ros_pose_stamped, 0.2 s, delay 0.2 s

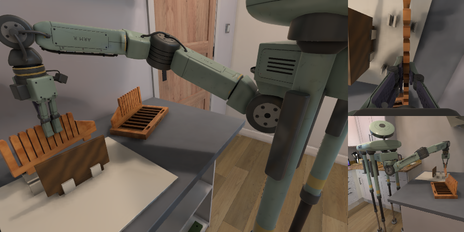R 547 529 137, 0 0 -100, 85 52 0, 9. Base. Camera -27 477 379, 77 -48 -42, -54 -84 -2
pose: {position: {x: 0.5466, y: 0.5294, z: 0.1373}, orientation: {x: 0.490, y: 0.872, z: 0.000, w: 0.001}}
gripper: {position: 0.0089}
base: {forward: 0.0000, left: 0.0000, turn_left: 0.000}

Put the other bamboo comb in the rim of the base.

pose: {position: {x: 0.5592, y: 0.5071, z: 0.1896}, orientation: {x: 0.401, y: 0.916, z: 0.001, w: 0.000}}
gripper: {position: 0.0001}
